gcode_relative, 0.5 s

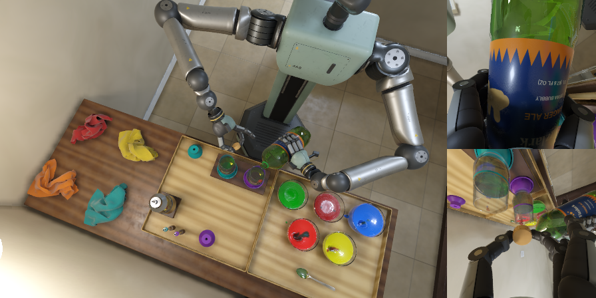R 492 -186 265, 37 64 -67, -86 51 1, 23, tips 0 -20 144, 23 78 145, 0 21 146, -23 78 145. L 391 8 181, -57 -71 -41, 45 15 -88, 78, tips 0 56 143, 23 -42 147, 0 -41 147, -23 -39 147. Base. Camera 769 -135 1232, -25 -10 -96, -33 94 -1

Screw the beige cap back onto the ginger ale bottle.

T1 G91 G1 X0.0 Y0.0 Z0.0 A0.0 B0.0 C0.0 S7.8
T2 G91 G1 X0.0 Y0.0 Z0.0 A0.0 B0.0 C0.0 S63.8
